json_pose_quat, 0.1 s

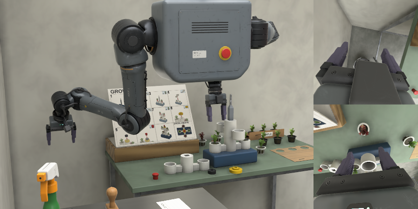R 443 -299 184, -15 0 -99, 1 -100 0, 66. L 449 460 151, 43 0 -90, 0 -100 0, 94. Base. Camera -1333 606 624, 93 -31 -18, -32 -95 -2
{"right": {"position": [0.443, -0.299, 0.184], "rotation": [0.001, -0.997, -0.004, 0.075], "gripper": 0.066}, "left": {"position": [0.449, 0.460, 0.151], "rotation": [0.001, -0.975, -0.001, -0.223], "gripper": 0.094}, "base": [0.000, 0.000, 0.000]}

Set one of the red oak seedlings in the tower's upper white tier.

{"right": {"position": [0.459, -0.298, 0.141], "rotation": [0.000, -0.995, 0.000, 0.098]}, "left": {"position": [0.448, 0.460, 0.151], "rotation": [0.001, -0.975, -0.001, -0.222]}}
